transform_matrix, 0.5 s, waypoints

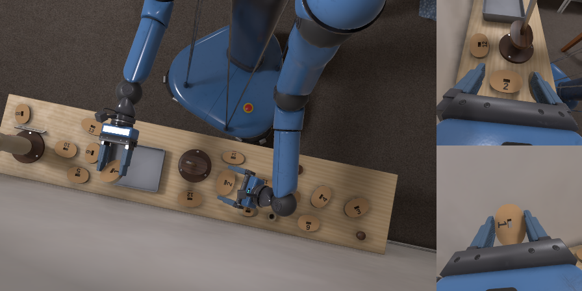R 581 -60 276, 93 36 1, 35 -90 -26, 59. L 439 239 72, 17 -74 -65, -98 -22 0, 94. Base. Camera 447 206 1389, -7 -5 -100, -54 84 0
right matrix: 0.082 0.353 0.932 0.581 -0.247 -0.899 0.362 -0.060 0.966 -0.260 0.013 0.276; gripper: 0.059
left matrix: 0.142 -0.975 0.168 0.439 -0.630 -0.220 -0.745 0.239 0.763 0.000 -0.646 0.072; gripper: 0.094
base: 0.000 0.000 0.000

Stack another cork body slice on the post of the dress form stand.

right matrix: 0.055 0.804 0.592 0.563 -0.035 -0.591 0.806 0.042 0.998 -0.065 -0.005 0.331; gripper: 0.042
left matrix: 0.142 -0.975 0.168 0.440 -0.630 -0.220 -0.745 0.239 0.763 0.000 -0.646 0.072
